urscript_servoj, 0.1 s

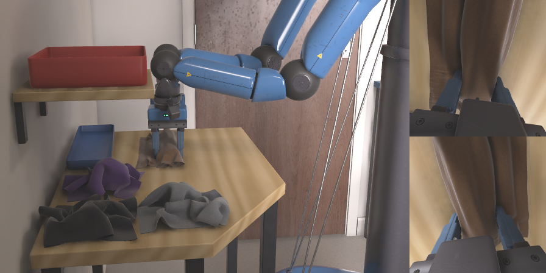R joints -19 24 78 3 -101 -66, 555 -42 15, 1 6 -100, 100 -7 0, 58. L joints -11 23 79 3 -102 -82, 564 106 15, -1 -5 -100, -100 7 1, 50. Torso joints 681. Base. Camera 638 1354 402, -13 -96 -27, -99 13 0
servoj([-0.3283, 0.4195, 1.3588, 0.0519, -1.7544, -1.1585]) # right
rq_move(98) # right
servoj([-0.1987, 0.4073, 1.3783, 0.0529, -1.7841, -1.4341]) # left
rq_move(120) # left
set_torso([0.681])
set_base([0.000, 0.000, 0.0000])

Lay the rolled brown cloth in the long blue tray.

servoj([-0.3275, 0.4216, 1.3536, 0.0521, -1.7515, -1.1593]) # right
rq_move(123) # right
servoj([-0.1985, 0.4087, 1.3745, 0.0530, -1.7823, -1.4343]) # left
rq_move(145) # left
set_base([0.000, 0.000, 0.0004])
